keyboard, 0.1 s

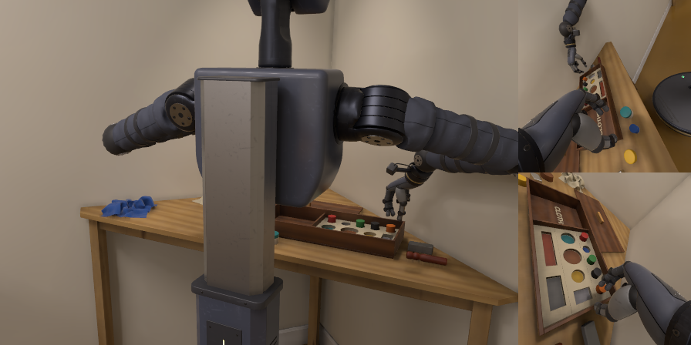R 422 448 1321, 0 100 1, -31 0 95, 30, tips 15 25 125, 24 70 126, 7 70 126, -10 40 66, -21 39 59. L -20 357 1363, 0 100 0, -96 0 27, 46, tips 15 -16 124, 23 -77 126, 6 -77 125, -10 -40 66, -21 -39 60. Base. Camera 550, 0 24 97, 100 -1 0

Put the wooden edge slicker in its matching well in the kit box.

R> d4 s7 e2 index 0 1 0 middle 0 1 0 L> x1
